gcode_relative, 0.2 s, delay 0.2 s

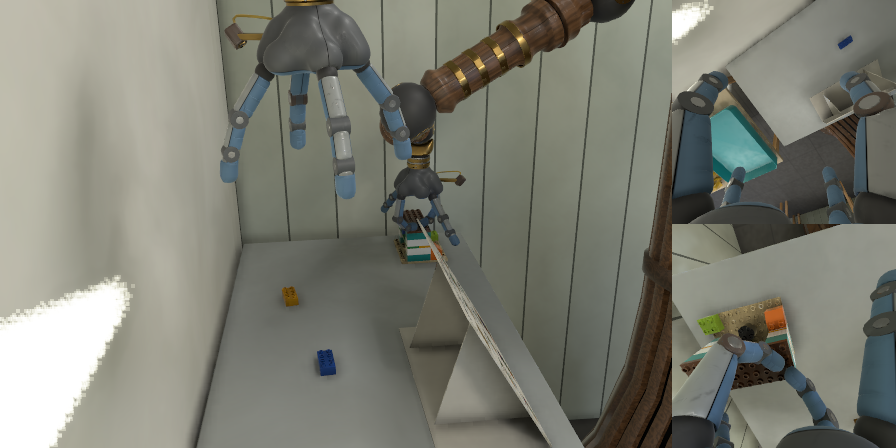R 311 -612 94, 0 -1 -100, 95 30 0, 8, tips 0 -13 157, 144 0 159, 0 15 157, -146 0 157. L 772 157 551, 0 0 -100, 0 -100 0, 195, tips 0 110 179, 110 0 179, 0 -110 179, -110 0 179. Camera 965 911 769, -25 -90 -37, -96 29 -5

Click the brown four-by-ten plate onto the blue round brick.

T1 G91 G1 X-0.3 Y-1.9 Z12.7 A0.0 B0.0 C0.0 S15.3
T1 M100 (thumb) 0.0 -2.6 3.0
T1 M100 (middle) -0.3 0.0 1.1
T2 G91 G1 X0.6 Y-3.4 Z0.0
